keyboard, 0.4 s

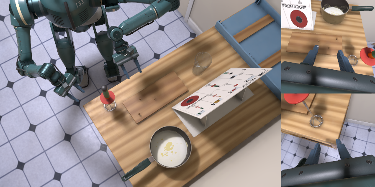R -295 1242 430, 56 78 -28, -46 1 -89, 45. L -19 1134 506, 39 70 -60, -88 10 -46, 54. Base. Camera 1331, 1 94 33, 100 -1 0

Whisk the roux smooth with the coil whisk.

L> a67 r22 s24 i4 e15 j3
